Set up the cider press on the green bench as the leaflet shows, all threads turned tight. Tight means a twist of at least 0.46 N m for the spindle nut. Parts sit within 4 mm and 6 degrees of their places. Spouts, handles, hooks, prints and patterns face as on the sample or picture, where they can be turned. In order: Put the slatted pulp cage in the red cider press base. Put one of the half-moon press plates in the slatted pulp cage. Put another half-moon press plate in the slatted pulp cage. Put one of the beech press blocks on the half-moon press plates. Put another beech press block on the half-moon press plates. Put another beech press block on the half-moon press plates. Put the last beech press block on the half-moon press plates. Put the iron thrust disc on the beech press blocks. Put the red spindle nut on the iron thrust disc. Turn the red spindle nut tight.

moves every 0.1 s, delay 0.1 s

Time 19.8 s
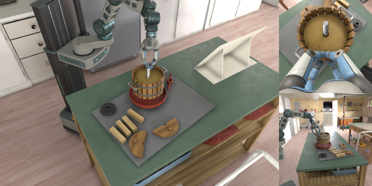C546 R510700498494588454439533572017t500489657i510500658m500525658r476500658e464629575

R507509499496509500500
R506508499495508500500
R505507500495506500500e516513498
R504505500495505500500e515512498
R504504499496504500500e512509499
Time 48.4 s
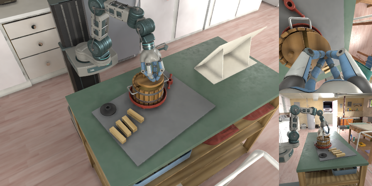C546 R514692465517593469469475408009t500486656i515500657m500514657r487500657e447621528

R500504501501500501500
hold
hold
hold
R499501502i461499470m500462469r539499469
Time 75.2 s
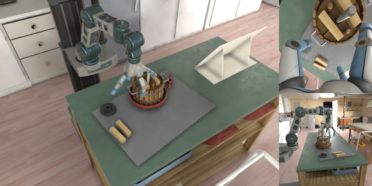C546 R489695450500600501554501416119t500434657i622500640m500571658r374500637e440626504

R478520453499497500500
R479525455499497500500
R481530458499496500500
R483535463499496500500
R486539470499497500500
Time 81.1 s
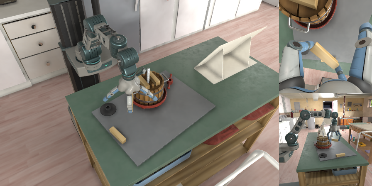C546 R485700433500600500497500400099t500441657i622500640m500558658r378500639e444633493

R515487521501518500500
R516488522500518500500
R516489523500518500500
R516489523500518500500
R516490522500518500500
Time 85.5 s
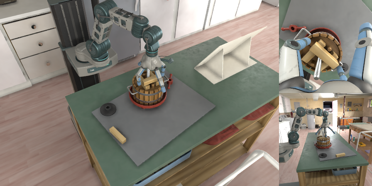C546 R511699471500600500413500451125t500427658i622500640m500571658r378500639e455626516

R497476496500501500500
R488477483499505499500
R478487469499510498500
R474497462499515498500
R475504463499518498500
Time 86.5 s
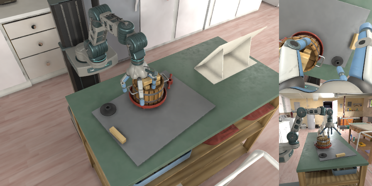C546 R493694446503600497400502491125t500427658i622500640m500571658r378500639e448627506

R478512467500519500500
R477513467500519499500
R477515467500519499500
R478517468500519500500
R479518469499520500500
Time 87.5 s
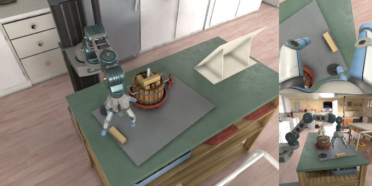C546 R471713413501600498419502558125t500427658i622500640m500571658r378500639e444641482

R491529487501513501500
R495525493501508500500
R498519497501504500500
R499512499
R500507499
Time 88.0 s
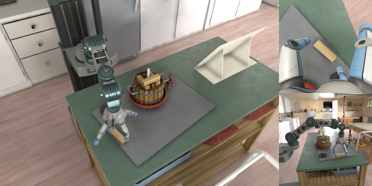C546 R467726408500600500432500573125t500427658i622500640m500571658r378500639e443649475

hold
hold
hold
R500507501
R500514501
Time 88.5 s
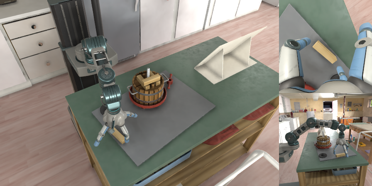C546 R467728407500600500432500573125t500427658i622500640m500571658r378500639e444650474

R500516500
R500513500
R500509500
R500506500
R500503500
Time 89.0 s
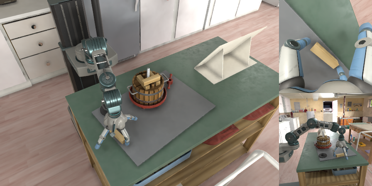C546 R467735407500600500432500573125t500427658i622500640m500571658r378500639e444652473

hold
hold
Rt500513500m500489500
Rt500515500m500486500
Rm500487500
R500500500
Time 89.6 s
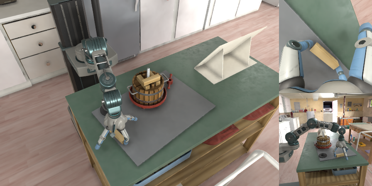C546 R467736407500600500432500573103t500439658i622500640m500561658r378500639e444652473

Rt500503500m500492499
Rt500505500m500489499
Rt500507499m500487498
Rt500509499m500485498
Rt500511499m500483498
Rt500512499m500483498
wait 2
R500488501
R500475502500499500500
R499463509499496500500
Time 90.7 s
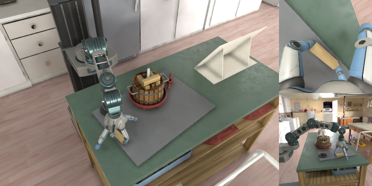C546 R467734408500600500432500573099t500441657i622500640m500558657r378500639e444651474

R498458518499492500500
R497459529499487500500
R496465537500483500500e489464534
R496472542500482500500
R495477544500482500500
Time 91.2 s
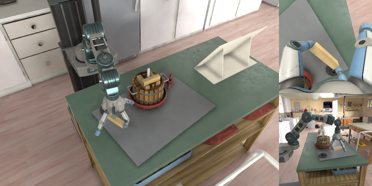C546 R466715419500600498420502560099t500441657i622500640m500558657r378500639e441636486

R496481547501481500500
R496484548501481501500
R496486548501481501500
R497487549501482501500
R500487549501482501500
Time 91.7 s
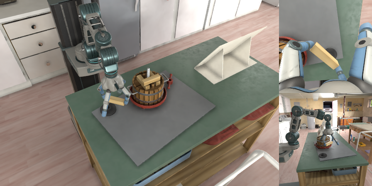C546 R464705443501600498405502530099t500441657i622500640m500558657r378500639e435623509

R503487548501481500500
R508487548501481500500
R513487546501481501500
R522486542501481501500
R530487537501482500500
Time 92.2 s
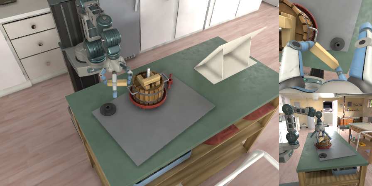C546 R466698468501600498400501497099t500441657i622500640m500558657r378500639e429620530

R537488529501482500500
R543489521501481501500
R546492514501482501500
R546494510501483500500
R540496508501487500500
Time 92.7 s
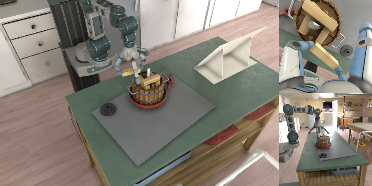C546 R486692482500600499407500464099t500441657i622500640m500558657r378500639e434620533

R534499507501491500500
R525503505500495500500
R517505503
R508505501500499500500
R503504500
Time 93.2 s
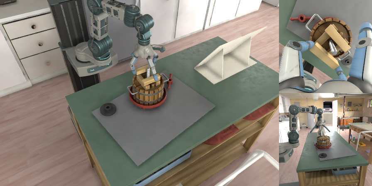C546 R502692485500600500413500450099t500441657i622500640m500558657r378500639e445621529

R501502500500500499500
hold
hold
hold
R500502497
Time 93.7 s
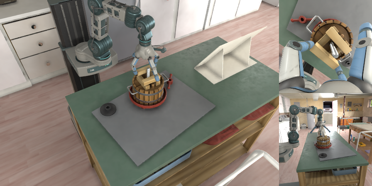C546 R503693485500600500413500450099t500441657i622500640m500558657r378500639e446621529

R501504495500501500500
R502507496
R501509498500501500500
R500509500
R500508500
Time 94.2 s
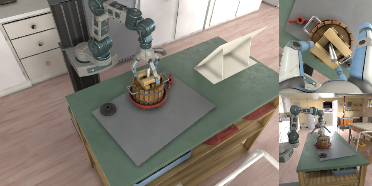C546 R504696484500600500413500451099t500441657i622500640m500558657r378500639e447621527

R500506500
R500504500
hold
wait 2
Rt500480500m500514500
Rt500473497m500518498
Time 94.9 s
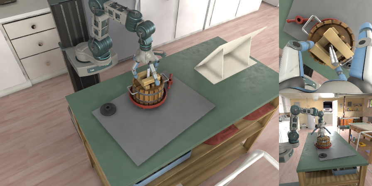C546 R504699484500600500413500451099t500441657i622500640m500558657r378500639e447622527

Rt500469495
Rt500483497m500514499
Rt500499501m500506500
Rt500507503m500503501
Rt500508503m500503501
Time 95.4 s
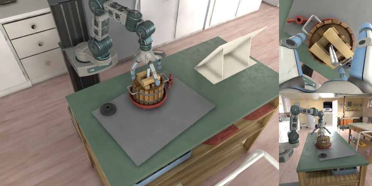C546 R504699484500600500413500451149t500410655i622500640m500578656r378500639e447622527

hold
hold
Rt500501500
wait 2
R499487500t500511500i459500518m500487500r541500518
R495473501t500512500
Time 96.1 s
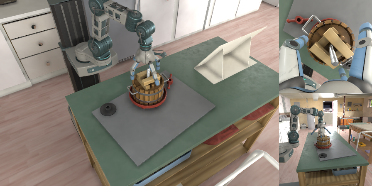C546 R504699484500600500413500451143t500419657i622500640m500581657r378500639e447622527

R484465504500501500500t500512500m500488500
R472466506t500512500i480500503m500488500r521500504
R459481506t500512500i486500501m500488500r515500501
R450499503500501501500t500512500i487500500m500488500r513500500
R448510493501502501500t500512500i487500500m500488500r513500500e466501509
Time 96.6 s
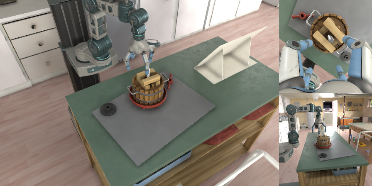C546 R493685486501600500412500452107t500438657i578500657m500563657r422500657e437620533

R451514481t500512500i488500500m500488500r513500500
R456516470500502500500t500512500i488500500m500488500r513500500
R460516465t500512500i488500500m500488500r513500500
R464516461500501501500t500512500i488500500m500488500r512500500
R467519459500501501500t500505500i488500500m500490500r512500500
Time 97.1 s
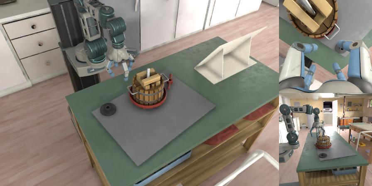C546 R468692475501600500411500454072t500456658i560500657m500546658r441500657e425620533

R470526461500501500500t500505500i488500500m500495500r512500500
R473533466500502500500t500502500i488500500m500496500r512500500
R478540472i488500500m500498500r512500500
R484545478499501500500t500501500i499500500r501500500
R490544487t500508497i490500497m500487496r510500497
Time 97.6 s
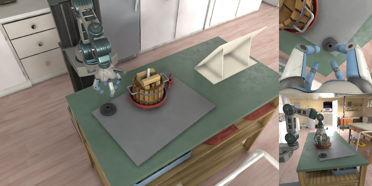C546 R453707456500600501410501456054t500464658i543500658m500536657r458500657e425621519

R495539493499501500500t500501500i495500500m500499500r504500500
R498530497t500499500i496500500m500502500
R499522499i501500501m500505501r498500501
R500513500i499500501m500504501r500500501
R500507500
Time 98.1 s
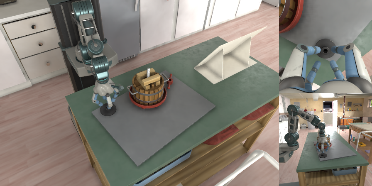C546 R450725452500600501410500457050t500465657i537500657m500534657r464500657e427622509

hold
R500501500i499500500
hold
hold
hold
R500508501
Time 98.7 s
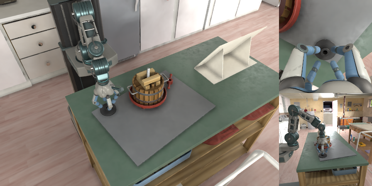C546 R450727452500600500410500457052t500465657i536500658m500536657r464500658e428623508

R500516501
R501518500
R500514500
R500510501
R500507500
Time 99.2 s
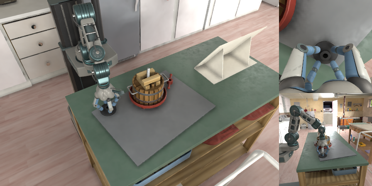C546 R450733452500600501410500457052t500465657i536500658m500536657r464500658e429624505

hold
R500501500
hold
hold
Rt500504500i495500500m500495500r505500500
hold
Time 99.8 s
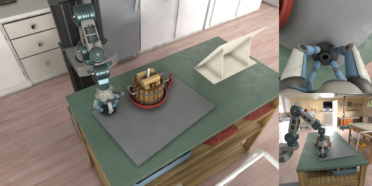C546 R450735452500600500410500457052t500465657i536500657m500536657r464500658e430624504

Rt500504500i495500500m500495500r506500500
Rt500504500i495500500m500495500r506500500
Rt500504500i495500500m500495500r505500500
Rt500504500i495500500m500495500r505500500
Rt500504500i495500500m500495500r505500500
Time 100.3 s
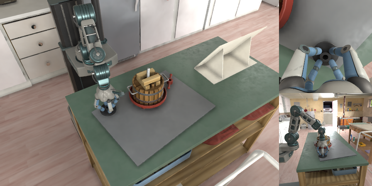C546 R450735453500600500410500457038t500471657i528500657m500528657r472500658e430624504

Rt500504500i495500500m500495500r505500500
Rt500502500i499500500m500499500r501500500
Rt500509495i484500492m500484492r517500492
Rt500520489i469500481m500469481r532500481
Rt500527484i458500471m500459471r542500471
R500493500i460500472
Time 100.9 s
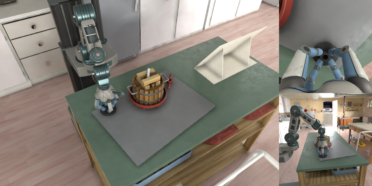C546 R450735452500600500410500457030t500475656i524500657m500524657r476500657e430624504

R500481500i460500473m500461473
R503466501t500525486
R507454503500499500500
R513449505500498500500
R519449508500497500500
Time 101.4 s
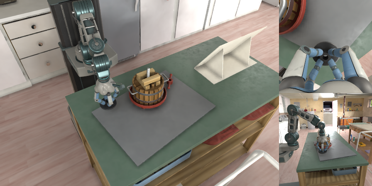C546 R452720453500600500410500457029t500476656i524500657m500524656r476500657e428622511

R525451511500496500500
R530454513500496500500
R533457515500497500500
R536460516500497500500
R538463517500497500500e511500502
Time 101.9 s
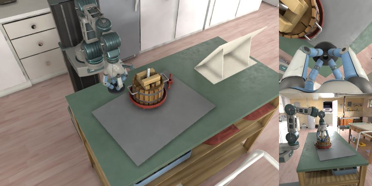C546 R467696460500600500413500451029t500476656i524500657m500524656r476500657e429621521

R540466517500497500500
R540468517500497500500
R542469518501496500500
R543471519500496500500
R542474518500497500500
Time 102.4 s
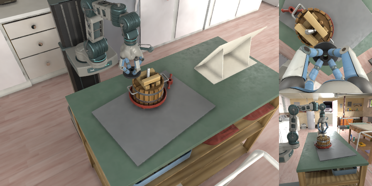C546 R488679469500600500416500446029t500476656i524500657m500524656r476500657e438621522

R540480518500498500500
R537489516500498500500
R528499513500498499500
R516507508
R507509503
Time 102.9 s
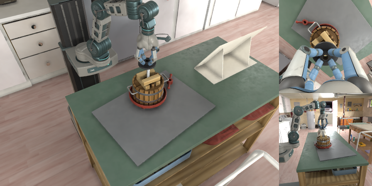C546 R506673477500600500418500443029t500476656i524500657m500524656r476500657e451624521

R502507501
R501504500
hold
hold
hold
R499501500
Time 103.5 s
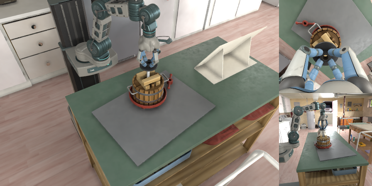C546 R507676477500600500418500443029t500476656i524500657m500524656r476500657e451624521

R499505500
R499508500
R499510501
R499512501
R499514500
